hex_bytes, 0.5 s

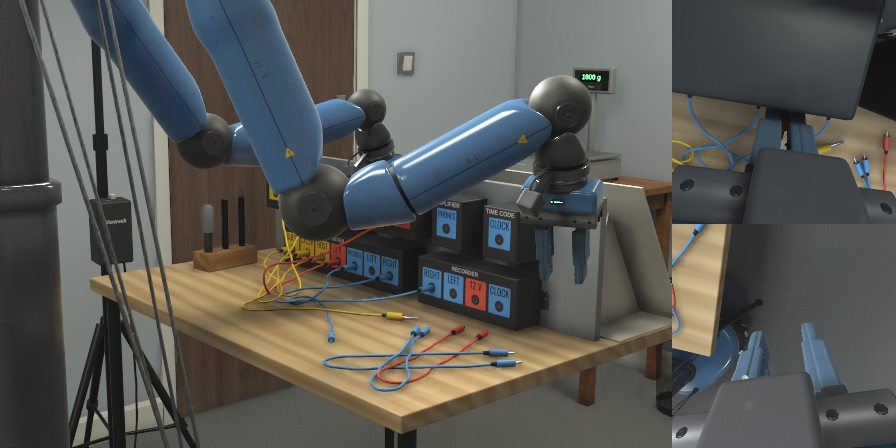R 298 288 1192, 12 97 23, 89 0 -45, 34. L 113 328 1802, 26 94 21, 63 0 -78, 11. Base. Camera 500, 0 19 98, 100 0 0

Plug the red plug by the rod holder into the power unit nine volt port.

800800800800800800A3D8008008008027F8802BFD7FC800801
